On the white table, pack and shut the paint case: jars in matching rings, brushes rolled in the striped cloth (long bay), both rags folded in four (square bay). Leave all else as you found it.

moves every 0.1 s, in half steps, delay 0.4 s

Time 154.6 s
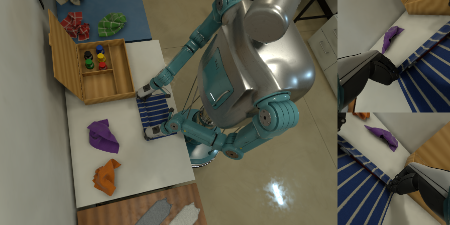C567 R503810395500600500403500475000t513542625i523543623m505549625e570742457 L516810343500600500597500525000t516456622i521445624m504448623e603744316

R502502501
hold
hold
hold
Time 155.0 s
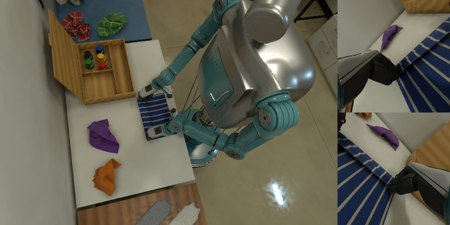C567 R505811396500600500403500475000t513542625i523543623m505549625e572742457 L517811343500600500597500525000t516456622i521445624m504448623e604744316

Rt504518493i497495498m500495497 Lt501491497i500508497m500501500
R502500501t503504497i499505501m499506500 L503500499t500502500i500499500m500493501
R504500501t503488500i500519503m499516500 L504500500t500515502i500490501m500486502
R505500504t503484500i500522502m499518500 L504500500t499519502i500486501m500486501
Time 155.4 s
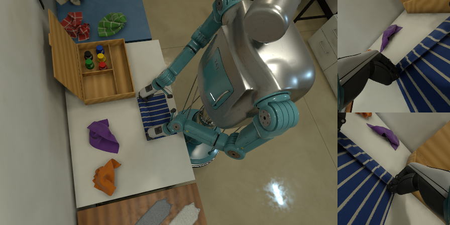C567 R505811396500600500403500475000t513542625i522543623m505549625e572742457 L518811343500600500597500525000t516456622i521445624m504448623e604744316

R504498501t503481501i500518501 L504498501t499518502i500487501m500489501
R504498501499502502500t501489500i499512500m500508500 L504498501t500509501
R502500501 L502500501498500499500m500497501
R500500500500500500500
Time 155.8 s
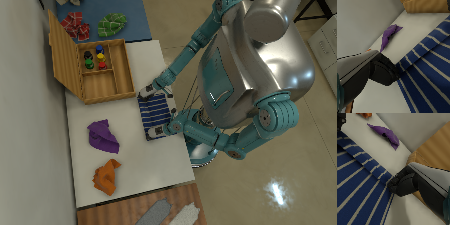C567 R505811396500600500403500475009t514536624i522557626m504561625e572742458 L518811343500600500597500525015t516467623i521437625m504437625e605744316

R500500500t500499500
hold
hold
hold
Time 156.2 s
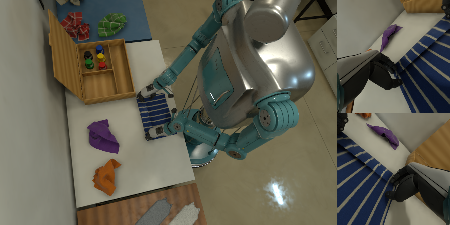C567 R506811396500600500403500475029t515525624i521569626m504569625e573742458 L519811343500600500597500525030t515476624i521430625m504431625e605744316

R510496502 L509494504e507498492
R520492503e509496516 L519490505
R529486507e516496521 L531486508502498501500
R533482508 L537484510
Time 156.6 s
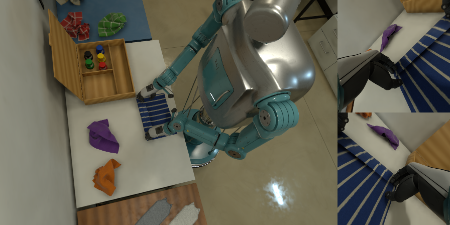C567 R506811396500600500403500475030t515524624i521569626m504569625e573742458 L519811343500600499597500525030t515476624i521430625m504431626e605744316

R538482508 L539482511
R538482506 L539482511
R538482506 L539482511
R538482506 L539482511
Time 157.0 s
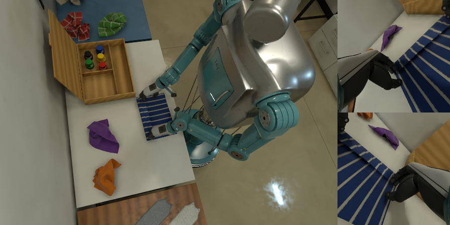C567 R511808398500600500403500475030t515524624i521569626m504569625e576741462 L524808345500600500597500526030t515476624i521430625m504431626e610744315

R538482506 L539482511
R538482506 L537482510
R530486505 L531486508
R522490504 L521490506
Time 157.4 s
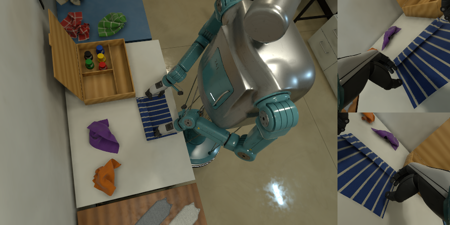C567 R520804399500600500403500475030t515524624i521569626m504569625e583740465 L534804347500600500597500526030t515476624i521430625m504431626e618744315

R512494502 L511494504
hold
hold
hold
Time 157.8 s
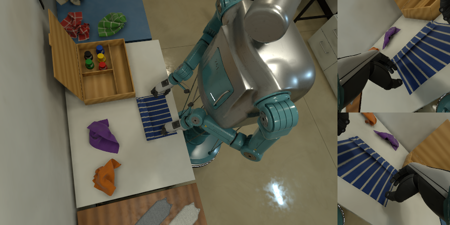C567 R526801400500600500403500475030t515524624i521569626m504569625e588739468 L539801349500600500597500526030t515476624i521430625m504431626e624743314

R501508503t500501500i500499500 L504506501t500499500i500502500m500501500
R502514505500498500500t500506499i500496499m500498500 L507514505t500494499i500503499m500502499
R504520506500496500500t500502500i500497500 L510520508500498500500t500498500i500501500m500503500
R506522507498496499500t500503500i500497500m500499500 L511524511t500497500i500501500m500502500
R505524508498496499500t501509498i500494499m500497499 L513524511500498500500t501492498i500505499m500503499e502500507
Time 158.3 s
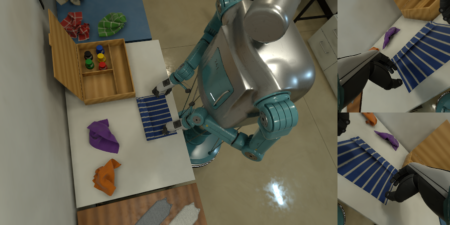C567 R527801400500600500403500475030t515524624i521569626m504569625e588739468 L540801349500600500597500526030t515476624i521430625m504431626e624743315

R505526508t500501500i500499500m500499500 L511526511t500499500i500502500m500501500e500500506
R504528506500498500500t500505499i500496499m500497500 L508526507500498500500t500496499i500502499m500503499e499500508
R503526503t499496502i500503501m500500501 L507526505t499504501i500499501m500500501e499500508
R502522501t499497501 L506522502t500499500m500501500e498502506
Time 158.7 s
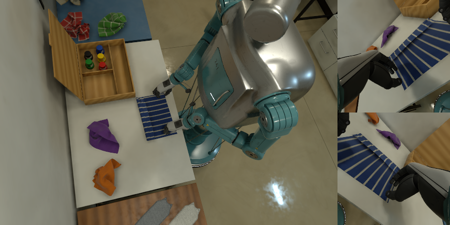C567 R528807402500600500404500472019t516531623i521563625m504567625e588738469 L542807351500600500596500527020t516469623i521435624m504434625e625743316

R502516501 L504518501t500495499i500503500m500501500e499502504
R500508500t500498500 Lt500502501i501500500m500499500
R500504500
hold
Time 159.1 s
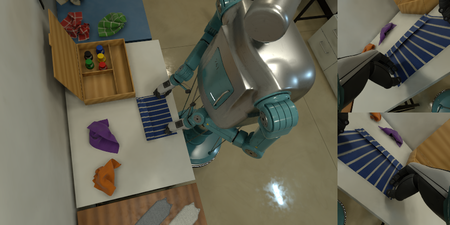C567 R528812403500600500404500472021t515529624i521565626m504566626e588739469 L544812352500600500596500528020t516470624i521434625m504435625e625743318

Li500499500
hold
L500502500
R500502500 L500504500
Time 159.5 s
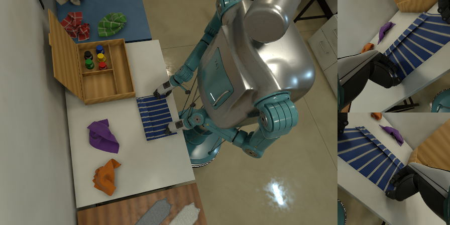C567 R528813403500600500404500472023t515528624i521566626m504566626e588739468 L544812352500600500596500528022t515472625i522434625m504434625e625743318

R500506500 L498506499
R500506500 L498506499
L500508500
R502506501
hold
L501506498
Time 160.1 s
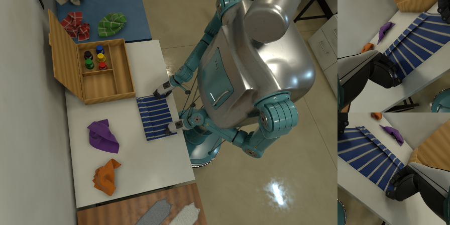C567 R528813403500600499404500472023t515528624i521565625m504566625e588739468 L544813352500600500596500528023t515472625i521434625m504435625e625743318

Ri501501500 Li500500501
hold
Ri501502500
L503504499m501499501
Lt501499499
Ri500501500 Li499499500
hold
Rt500503500i500498500m500497500 Lt500498500i500503500m500502500
Rt500505500i500496500m500495500 L500506500t500497501i500505500m499505500
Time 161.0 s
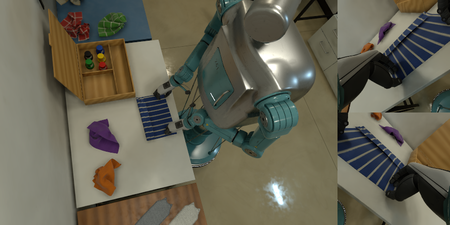C567 R528813403500600499404500472023t515528624i522566625m504566625e589739468 L543813352500600500596500528022t516472624i521435626m505434625e625743318

Li500506500
Rt501506500i500496500m500495500 Lt499496500i500506500m500505500
Rt501506500i500496500m500495500 L504508500t500495500i500506500m500505500
Rt501507499i500496500m500495500 Lt500494500i500506500m500505500
R497506501t501508499i500496500m500495500 Li500506500m500505500
Rt501508499i500496500m500495500 L504506500t500495500i500507500m500505500
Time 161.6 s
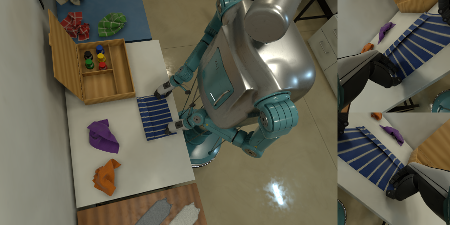C567 R529813403500600499404500472018t514529625i522563625m504561625e589739468 L543813352499600500596501528015t516470625i521439626m504439625e625743318

R497504501i500496500m500495500 Lt500494500i500507499m500505500
Rt500506500i500495500m500495500 Lt500494500i500508498m500505500
Rt500505500i500495500m500495500 L503508499t500493499m500505500
R502506501t500505500i500495500m500495500 Lt500495499m500505500
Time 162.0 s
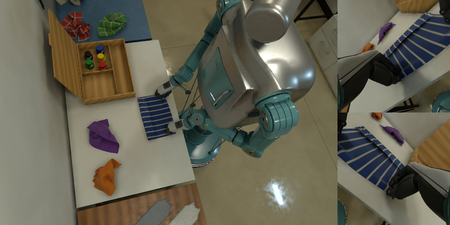C567 R528813403500600499404500472008t515534625i522558625m504556625e588739468 L543813352499600500596501528005t515465625i521445626m504444625e625743318

Rt500507500i500495500 Lt500491497i499507498m500501499
Rt500508500i499494499 L503506497t501484495i499511496m500503498
R501506503t500506499i499497499 Lt502476491i498516493m501505496
Rt501513495i499492497m500494497 Lt502476491i498517493
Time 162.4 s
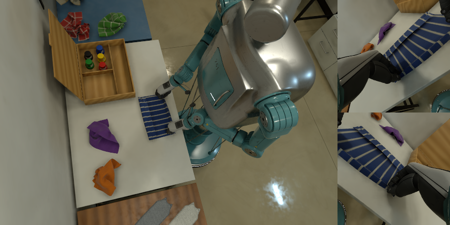C567 R528813403500600499404500472000t515538625i522553626m504550626e588739468 L543813352500600501596500528000t515462626i522449626m504450626e625743318

Rt502522492i498485494m501492496
Rt502527490i498482492m501490495 L501508498
hold
R499504502 L501506496
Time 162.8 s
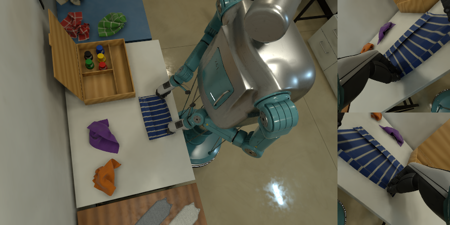C567 R528813402500600499404500472000t515539626i521552626m504549626e588739468 L543813352500600501596500528000t515461625i521448626m505451625e625743318

Rt503526490
hold
hold
R499500502 L501502496
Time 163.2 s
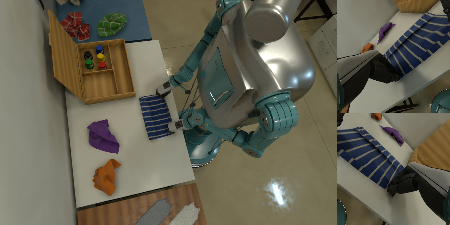C567 R528813402500600499404500472000t514540626i520552626m503549626e588739468 L543813353500600501596500528000t514461625i518448626m505451625e625743318

R497496503 L500498496
R495490502 L498490495
R494486500 L495484496
R494484500 L495482496
R492482499502500501500 L493484495498498499500
R492482499 L493484495
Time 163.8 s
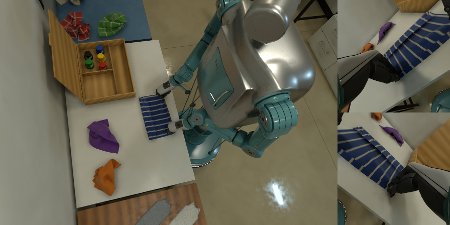C567 R528812403500600499404500472000t514541626i520552626m503549626e588739468 L543812352500600500596500528000t514461625i518448626m505451625e625743318

R494484500 L494484498
R496488500 L497486497
R496490500 L497490497
hold
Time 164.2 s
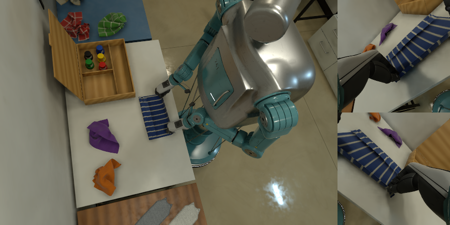C567 R526808402500600500404500472000t514541626i520552626m503549626e587739469 L542808351500600500596500529000t514461625i518448626m505451625e625743318

hold
hold
R496496500 L494494498
R490490498 L489488496
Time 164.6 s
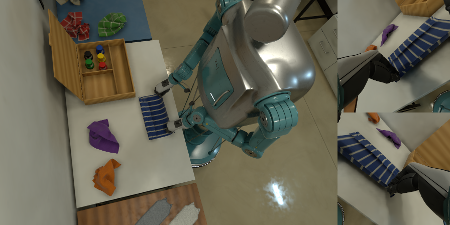C567 R526806402500600500404500472000t514541626i520552626m503549626e587739469 L541806351500600500596500529000t514461625i518448626m505451625e625743318

R482486495 L481484495499500502500
R479482494501500498500 L479482494
R477480493 L477480493
R475482493 L476480495e472502483
R473484492 L474484494e463502473
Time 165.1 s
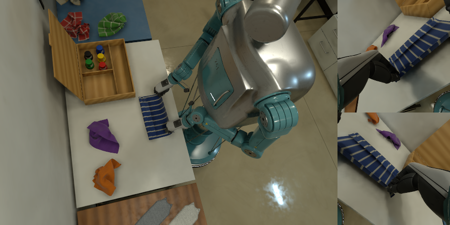C567 R524804402500600500404500472000t514541626i520552626m503549626e586739469 L540804351500600500596500529000t514461625i518448626m505451625e623743318

R473486492 L473488492e467500479
R473490492 L471488491
R471492491 L471490493
R471492491 L471492493
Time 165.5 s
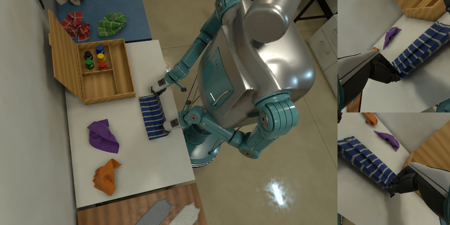C567 R519800400501600500404501472000t514541626i520552626m503549626e581740467 L534800349499600499596501529000t514461625i518448626m505451625e618744315

R469494490 L471494491
R469496490 L469496490
R471498491 L469496490
R471498491 L469498490
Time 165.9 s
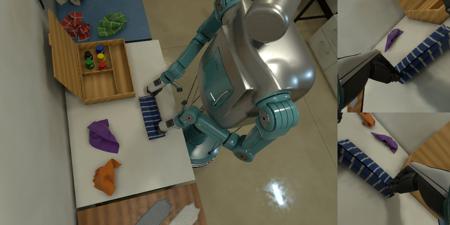C567 R513798398501600500404501472000t514541626i520552626m503549626e577740465 L528798348500600499596501529000t514461625i518448626m505451625e613744314

R469500490 L471500491
R469502490 L469502492
R471506491 L471506493
R471508491 L471508491
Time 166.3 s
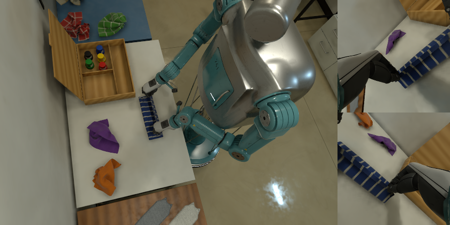C567 R507798396501600501404501472000t514541626i520552626m503549626e572741462 L522797346500600499596500529000t514461625i518448626m505451625e608744314

R471510491e475498488 L471510491
R473512492 L471512491
R473514492 L473514492
R473514492 L473514492
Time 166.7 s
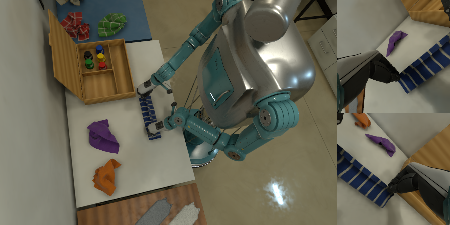C567 R501798394501600500404501472000t514541626i520552626m503549626e568741459 L516798344500600499596500529000t514461625i518448626m505451625e603743315

R475516493 L473514492
R475516493 L473514492
R475516493 L475516493
R473514492 L475516493
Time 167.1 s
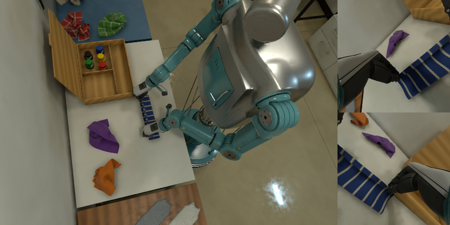C567 R495802392501600500404501472000t514541626i520552626m503549626e563741456 L509801342500600499596500529000t514461625i518448626m505451625e598743315

R475514493 L476514491
R479512494 L479510492
R484510496 L484508496
L493504497
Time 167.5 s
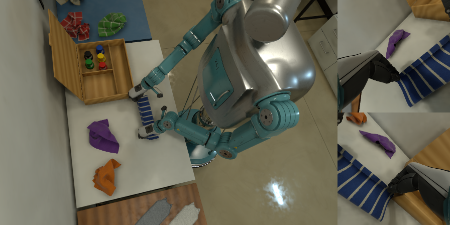C567 R489805391501600500404501472000t514541626i520552626m503549626e559740452 L504804341500600499596500529000t514461625i518448626m505451625e593742316

L498502499
hold
hold
R500500500
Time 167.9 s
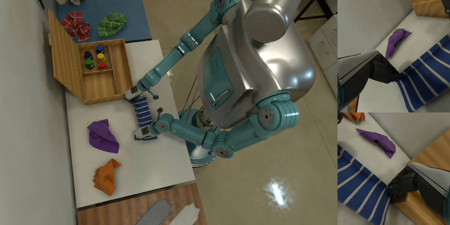C567 R486807390501600500404501472000t514541626i520552626m503549626e557740449 L501806340500600499596500529000t514461625i518448626m505451625e589741317

R498502499 L498502499
R496502499 L496504499
R493504497 L493506497
R490506498499500502500 L490508498500502500500
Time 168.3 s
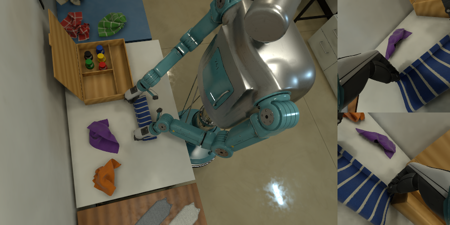C567 R486807390501600500404501472000t514541626i520552626m503549626e557740449 L501806340500600499596501529000t514461625i518448626m505451625e589741317

R488506498 L488508498
R490508498 L490510498
R493510497 L493512497
R494514498 L494514498
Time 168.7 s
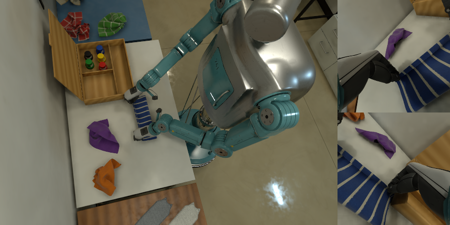C567 R484808389500600500404500472000t514541626i520552626m503549626e556740448 L499807339500600499596500528000t514461625i518448626m505451625e588741317

R496512499 L496512499
R498510499 L498508499
R498506499 L498506499
hold
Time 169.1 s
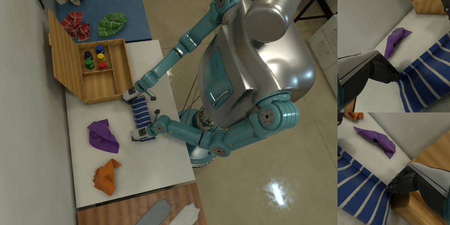C567 R483809389500600500404500472000t514541626i520552626m503549626e554739446 L498810339500600499596500528000t514461625i518448626m505451625e586740318

hold
hold
R496500500 L496500499501500498500
R490502498 L490502498
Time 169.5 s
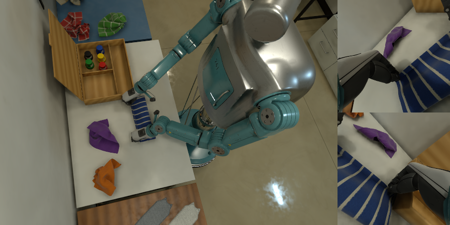C567 R482811389500600500404500472000t514541626i520552626m503549626e554739445 L497811339500600500596501528000t514461625i518448626m505451625e585740319

R486502497 L486502497
R488502498 L488502498
R488500498 L488500498502498501500
R488500498 L488500498
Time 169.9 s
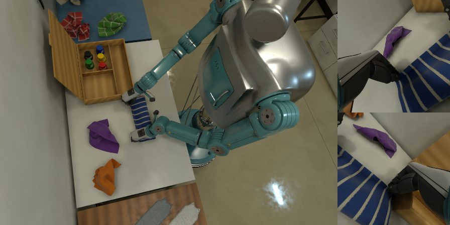C567 R481811388500600500404500472000t514541626i520552626m503549626e553739445 L496812338500600500596500528000t514461625i518448626m505451625e584739319

hold
R498502499
hold
R500500500
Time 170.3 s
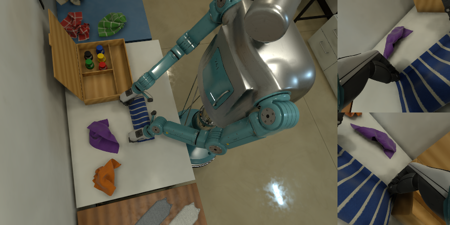C567 R479812388500600500404500472000t514541626i520552626m503549626e551738443 L494812338500600501596500528000t514461625i518448626m505451625e581739319

hold
hold
R498500499 L496500499
R496500500t502519493i500488495m501496497 L494500498t503482493i502512495m500501498
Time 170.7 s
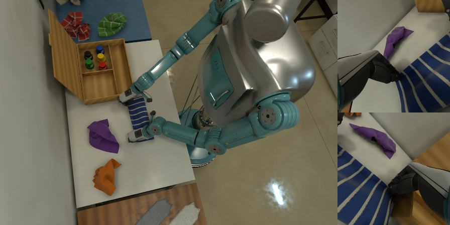C567 R478812388500600500404500472000t514541626i520552626m503549626e551738443 L493812338500600501596500528000t514461625i518448626m505451625e581738319

R494500498t501501498i501502499m501509500 L493500497498500499500t502498497i503496500m499491500
R494498498t501487499i501509499m500521502 L494500498t501512499i502485501m499482501
R494498498t501484499i501517500m501517500 L494500498t501514499i501482500
R494500500t501482499i501518500m501513499 L496500499t501515500i500482499m500487501
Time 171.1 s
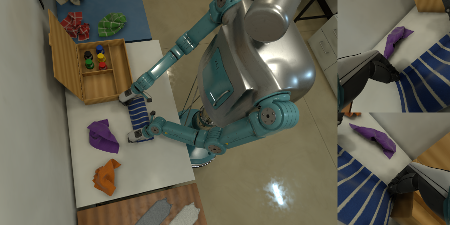C567 R478812388500600500404500472000t514541626i520552626m503549626e551738442 L493812338500600501596500528000t514462625i520449626m505450624e580738320

R496500499t500491499i500511500 L496500499t500508500i500491498
Ri500503500m500503499 Lt500503500
hold
Ri500499500
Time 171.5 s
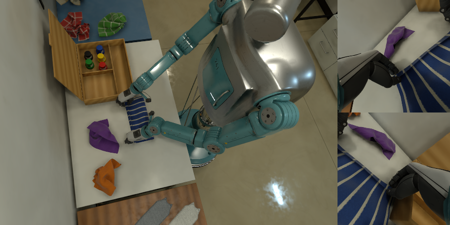C567 R477812387500600500404500472028t515526624i521569626m504568626e550738442 L491812337500600500596500528028t515475624i521432626m504432625e579738320

Lt500499500
R494496498t500494501i500506500m500506500 L494494500
R482488495t500489501i500511500m500511500 L482486495
R479472492t500484500i500516500m500516500 L480470490499502502500e490494481
R490454492t500485500i500515500m500515500 L491452486500504500500
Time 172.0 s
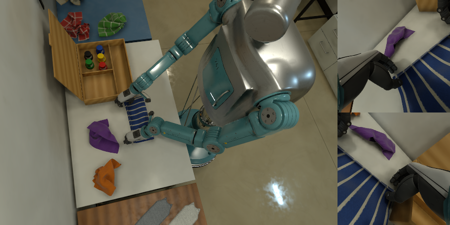C567 R477811387500600500404500472031t515524624i521569625m504570625e550738441 L491812337500600500596500528031t515476624i521430625m504430625e579737320

R507446492 L510448480500506500500
R523454490499500497500 L527454474502508501500
R531466486e514506514 L538468468500514500500
R534478483e515506510 L539478466500524500500
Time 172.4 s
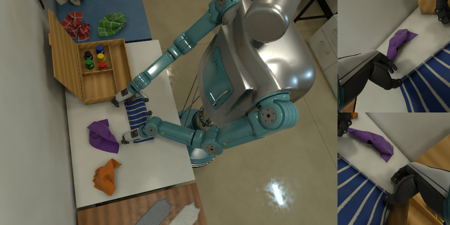C567 R474804386500600500404500472064t515508625i521587626m504587625e548737442 L488804335500600500596500527030t515476624i521430625m504430625e578737317

R535484481 L541484466500532500500
R538486480 L547486462500532500500
R542488480 L548488459501532498500
R543490478 L550490459501530498500
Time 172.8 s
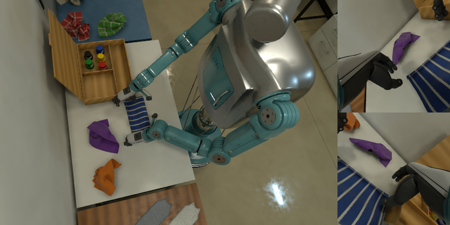C567 R479798383501600499404500472070t515504625i521589626m504589625e551738445 L495798329500600500599501517030t515476624i521430625m504430625e586738305

R543490478 L550492459500530500500
R543490478 L551492457500528500500
R538492480 L545492462501526498500
R529494485 L535494471501520498500
